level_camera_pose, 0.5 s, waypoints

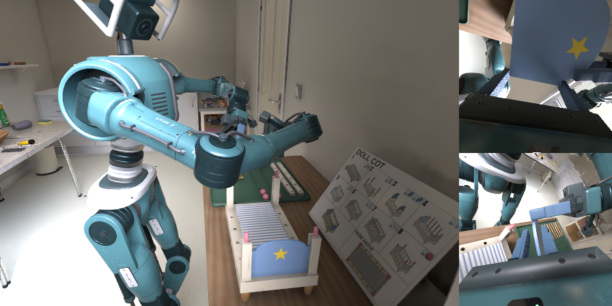R 64 269 772, -65 45 61, 15 -71 68, 24. L 2 289 819, -15 71 -68, 45 -57 -69, 99. Base. Camera 1352, 0 35 94, 100 0 0
R516567443435545561515429568024 L501572455485571432545443431099 B500500500

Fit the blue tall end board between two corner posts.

R515568444434545560515429569000 L501572455485571432545443431089
